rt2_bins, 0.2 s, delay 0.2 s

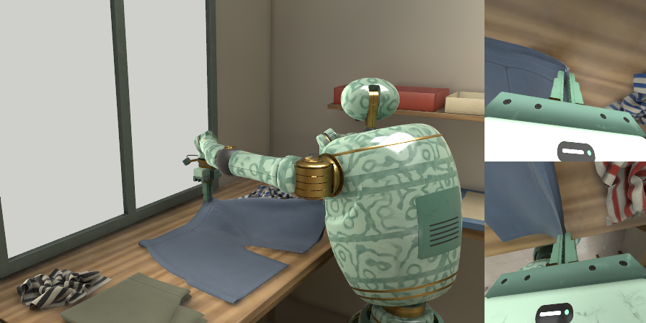R 362 -19 113, 0 0 -100, 39 -92 0, 2. L 724 246 77, -1 0 -100, 39 -92 0, 8. Base. Camera -889 1133 685, 81 -53 -25, -54 -84 -1

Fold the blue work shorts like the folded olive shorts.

0 127 133 132 128 128 128 252 127 129 129 129 125 128 246 128 128 128
